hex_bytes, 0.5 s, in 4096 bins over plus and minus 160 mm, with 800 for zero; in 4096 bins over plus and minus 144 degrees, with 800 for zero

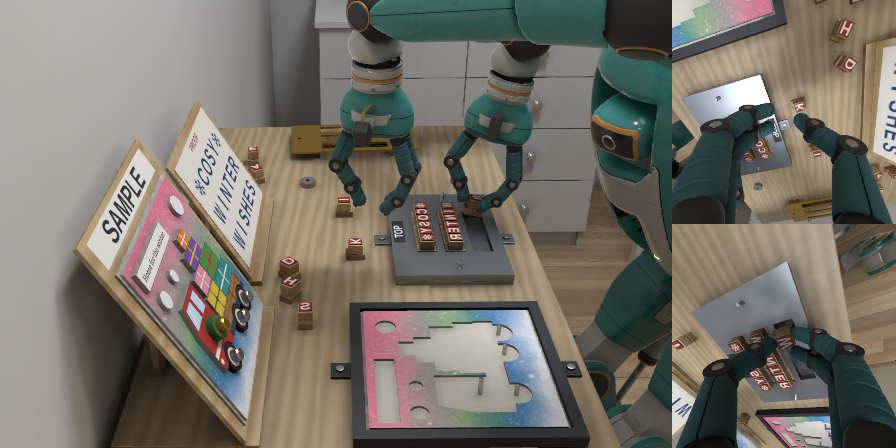R 193 507 986, -20 98 -2, 92 18 -34, 15, tips 0 -17 145, 12 17 147, -12 14 146. L 45 454 881, 0 100 1, -95 -1 31, 20, tips 0 19 146, 12 -18 146, -12 -18 147. Base. Camera 1408, 0 49 87, 100 1 0

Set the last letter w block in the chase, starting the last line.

80D8088477BF812803EA880080D8008007EE7F8800800800800800800800800800D61800800800800800800800800800800800800
